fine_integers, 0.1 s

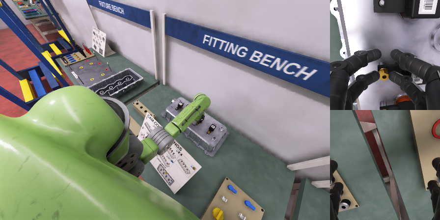R 147 -494 167, 0 0 -100, 42 91 0, 126, tips 18 -74 147, 18 74 147, -18 74 147, -18 -74 147. L 565 129 100, 14 -2 -99, 98 -16 14, 11, tips 18 14 146, 18 -13 146, -18 -15 146, -18 14 146. Base. Head 38 53. Camera 90 44 802, 47 37 -80, 61 -79 0
14711,-49428,16720,6826,30655,-46,12610,1842,-7384,14667,1842,7367,14672,-1842,7367,14672,-1842,-7366,14673,56462,12949,9959,23138,19616,1489,1144,1850,1446,14637,1842,-1299,14600,-1842,-1518,14644,-1842,1366,14630,0,0,0,6616,9248

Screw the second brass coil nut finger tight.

14733,-49403,16728,6826,30650,-57,12610,1842,-7381,14669,1842,7362,14675,-1842,7362,14675,-1842,-7362,14675,56473,12938,9894,23072,19677,1504,1657,1850,1571,14657,1842,-1656,14689,-1842,-1797,14710,-1842,1828,14600,8,0,-3,6593,9244
